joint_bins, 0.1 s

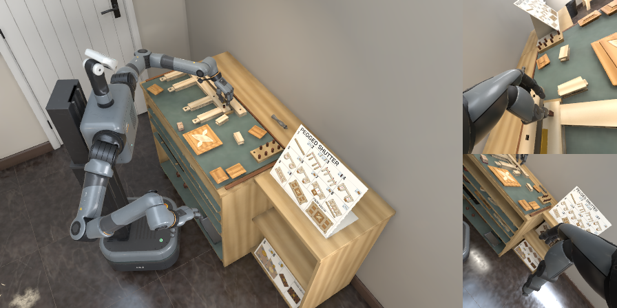R joints -21 56 46 125 97 -94 -34, 372 -449 1005, 1 -1 -100, 70 72 0, 96, tips 17 -13 122, 29 106 123, 6 107 125, -18 107 121. L joints 8 78 -10 111 85 -53 -11, 554 360 919, 4 -3 -100, -83 56 -5, 10, tips 17 -28 124, 25 -64 125, 6 -44 75, -13 -40 66. Torso joints 627. Base. Camera 533 -1190 2294, 2 65 -76, 100 -4 0

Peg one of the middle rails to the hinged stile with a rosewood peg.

128 128 128 128 128 128 128 255 128 128 128 128 128 128 128 128 128 128 128 128 143 120 115 128 117 123 137 27 128 128 128 128 128 128 128 128 128 128 128 128 128 128 128 128
